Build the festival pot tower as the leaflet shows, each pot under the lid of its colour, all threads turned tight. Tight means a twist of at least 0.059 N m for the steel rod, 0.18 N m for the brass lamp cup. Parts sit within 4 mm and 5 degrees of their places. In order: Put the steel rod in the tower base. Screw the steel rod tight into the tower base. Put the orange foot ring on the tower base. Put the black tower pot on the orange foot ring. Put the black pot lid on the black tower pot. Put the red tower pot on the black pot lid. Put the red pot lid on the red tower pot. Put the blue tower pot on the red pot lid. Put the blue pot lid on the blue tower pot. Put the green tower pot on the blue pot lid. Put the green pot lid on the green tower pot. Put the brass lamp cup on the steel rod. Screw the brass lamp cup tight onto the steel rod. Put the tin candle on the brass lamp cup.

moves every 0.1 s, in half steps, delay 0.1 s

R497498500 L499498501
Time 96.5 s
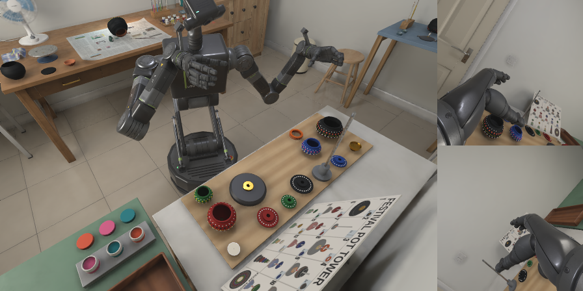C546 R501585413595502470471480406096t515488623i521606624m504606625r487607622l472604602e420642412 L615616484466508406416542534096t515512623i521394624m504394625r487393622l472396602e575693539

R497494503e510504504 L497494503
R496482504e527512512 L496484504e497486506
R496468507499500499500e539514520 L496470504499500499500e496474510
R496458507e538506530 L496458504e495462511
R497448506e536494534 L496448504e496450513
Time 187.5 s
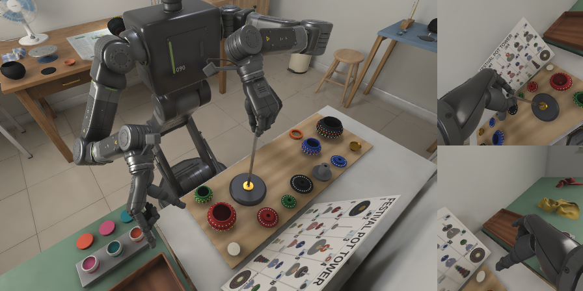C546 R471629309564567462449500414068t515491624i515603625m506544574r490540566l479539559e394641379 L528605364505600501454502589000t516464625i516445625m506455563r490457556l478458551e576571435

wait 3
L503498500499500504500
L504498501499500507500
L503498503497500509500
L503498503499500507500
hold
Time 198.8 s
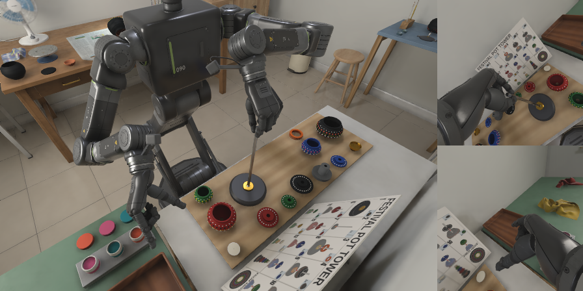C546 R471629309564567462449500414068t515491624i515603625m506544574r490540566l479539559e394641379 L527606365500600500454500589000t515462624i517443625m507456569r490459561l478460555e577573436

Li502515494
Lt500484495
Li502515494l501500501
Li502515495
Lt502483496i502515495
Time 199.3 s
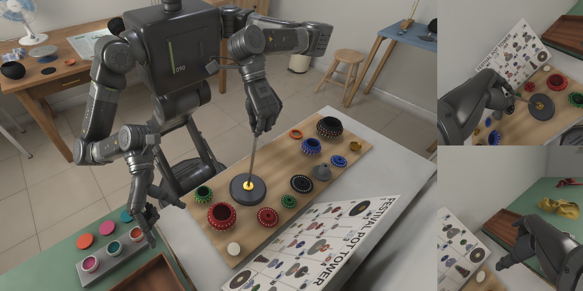C546 R471629310564567462449500414068t515491624i515603625m506544574r490540566l479539559e394641379 L527606365500600500454500589000t513461624i518444625m507456570r490459562l479460556e577573436

hold
Lt495498500i503500500
Lt493502499i505494501
Lt493504499i505491502
Lt498504499i502492501
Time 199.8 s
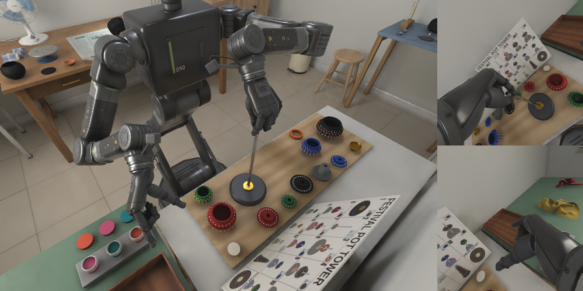C546 R471629310564567462449500414068t515491624i515603625m506544574r490540566l479539559e394642379 L527606365500600500454500589000t506460624i524448625m507456570r490459562l479460556e577573436

Lt504506500i496493500
Lt509506500i492494500
Lt510504500i491496500
Lt507498500i495502500
Lt504490498i499510498
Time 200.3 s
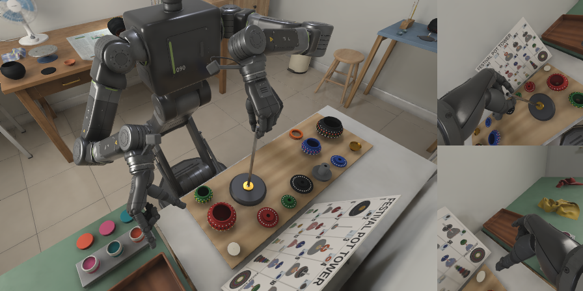C546 R471629309564567462449500414068t515491624i515603625m506544574r490540566l479539559e394641379 L527606365500600500454500589004t514466624i517438625m507456570r490459562l479460556e577573436

Lt502484496i502517496
Lt498485495i503517495
hold
Lt498485495
hold
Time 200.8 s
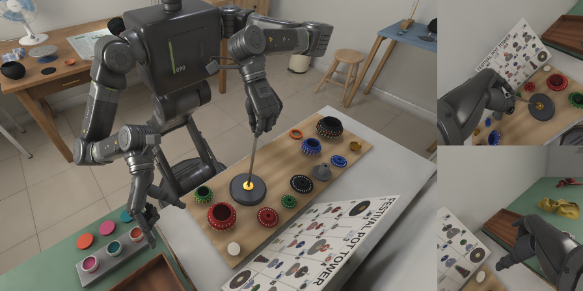C546 R471629309564567462449500414068t515491624i515603625m506544574r490540566l479539559e394641379 L527606365500600500454500589000t514462624i518445625m507456570r490459562l479460556e577573436

Lt501484495
Li502514494
Lt503484496i502514495
hold
Lt503486497
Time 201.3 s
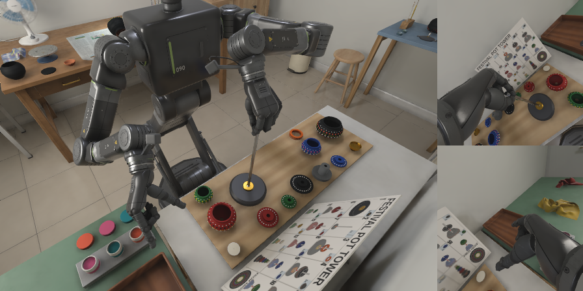C546 R471629310564567462449500414068t515491624i515603625m506544574r490540566l479539559e394641379 L527606365500600500454500589000t512457624i521454623m507456570r490459562l479460556e577573436

Lt496501501i502493503
Lt494503500i504491502
Lt493504500i506491502
Lt496502499i503493501
Lt502504500i498494501
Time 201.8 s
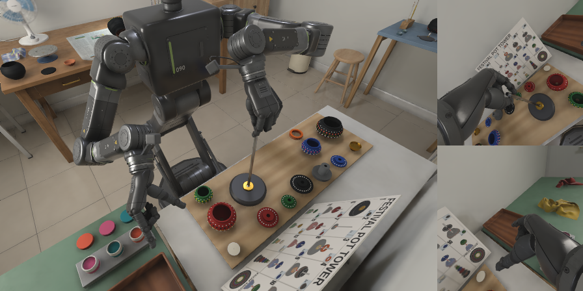C546 R471629310564567462449500414068t515491624i515603625m506544574r490540566l479539559e394642379 L527606365500600500454500589000t505461624i525445625m507456570r490459562l479460556e577573436

Lt508506500i493494500
Lt510505500i490495500
Lt508501500i493500500
Lt504493498i497507498
Lt502486496i501515496
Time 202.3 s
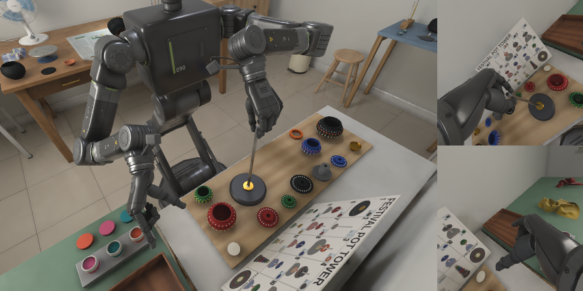C546 R471629309564567462449500414068t515491624i515603625m506544574r490540566l479539559e394641379 L527606365500600500454500589003t515466624i516439625m507456570r490459562l479460556e577573436

Lt502483495i503517495
Lt498485496
Li503515495
Lt499485495
Lt500484495i503515494
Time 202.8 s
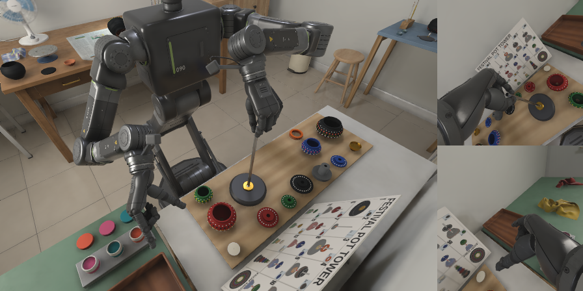C546 R471629309564567462449500414068t515491624i515603625m506544574r490540566l479539559e394641379 L527606365500600500454500589000t514462624i517444625m507456570r490459562l479460556e577573436

L503500503i502515494
Lt501484495
Li501515495
Lt503484496i501514495
hold
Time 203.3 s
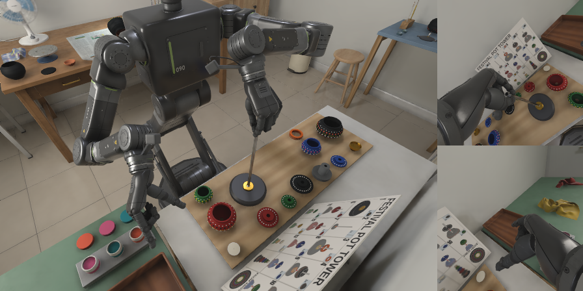C546 R471629310564567462449500414068t515491624i515603625m506544574r490540566l479539559e394641379 L527606365500600500454500589000t511460624i521448625m507456570r490459562l479460556e577573436

Lt495501500i503493502
Lt493504500i505491502
Li505491502
Lt499504500i501492501
Lt506506500i495494501
